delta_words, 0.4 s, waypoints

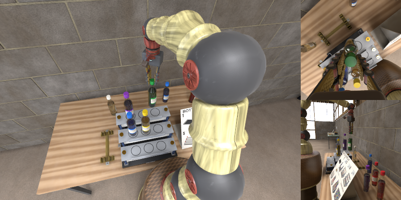R 13 517 562, 1 100 1, 92 0 -39, 27. Base. Camera 1716, 0 77 63, 100 0 0

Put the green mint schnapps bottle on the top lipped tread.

R left 53 down 3 near 52 cw 28 tipleft 1 close 11 B500500500
